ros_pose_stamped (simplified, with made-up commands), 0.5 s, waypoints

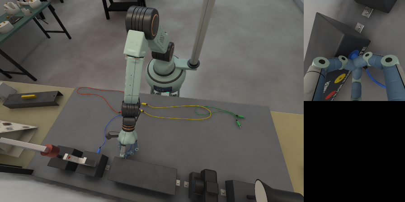R 589 -100 50, 70 -5 -71, -71 5 -70, 0, tips 0 -3 130, 9 1 131, -3 7 130. Base. Camera 682 115 753, -51 -18 -84, -18 98 -9
pose: {position: {x: 0.5893, y: -0.1004, z: 0.0496}, orientation: {x: -0.630, y: 0.678, z: -0.278, w: 0.257}}
gripper: {position: 0.0000}
thumb: {thumb_x: 0.0000, thumb_y: -0.0028, thumb_z: 0.1298}
index: {index_x: 0.0087, index_y: 0.0006, index_z: 0.1307}
middle: {middle_x: -0.0026, middle_y: 0.0068, middle_z: 0.1302}
base: {forward: 0.0000, left: 0.0000, turn_left: 0.000}

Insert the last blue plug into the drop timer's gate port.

pose: {position: {x: 0.5932, y: -0.1015, z: 0.0456}, orientation: {x: -0.631, y: 0.675, z: -0.280, w: 0.261}}
thumb: {thumb_x: 0.0000, thumb_y: -0.0062, thumb_z: 0.1263}
index: {index_x: 0.0013, index_y: 0.0009, index_z: 0.1221}
middle: {middle_x: 0.0014, middle_y: 0.0035, middle_z: 0.1217}
base: {forward: -0.0002, left: -0.0003, turn_left: 0.000}
